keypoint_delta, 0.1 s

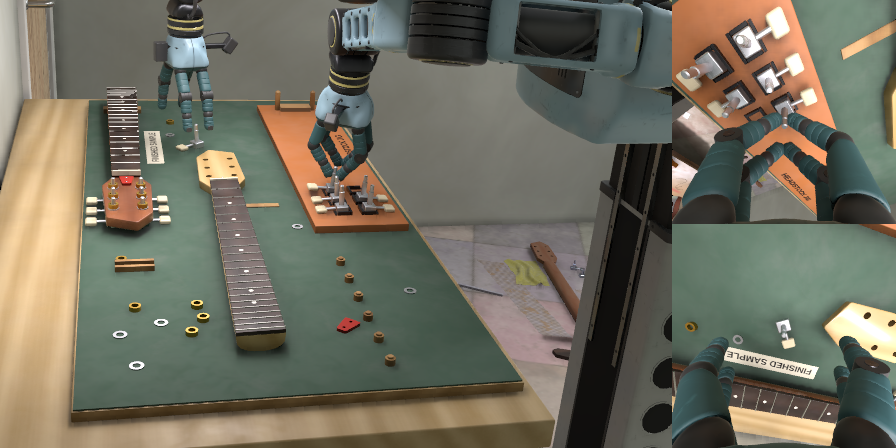R -225 494 1573, 0 100 0, 47 0 -88, 112, tips 19 -66 131, 19 66 131, -19 66 131, -19 -66 131. L 39 507 1396, -4 98 18, -96 -8 27, 3, tips 19 10 131, 19 -9 131, -19 -6 130, -19 6 131. Base. Camera 574, 3 40 92, 100 -7 0

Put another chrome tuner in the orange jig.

R500500500t500500500i500500500m500500500r500500500 L494501499513501500505499503t500499500i500501499m500500500r500500500 B500500500
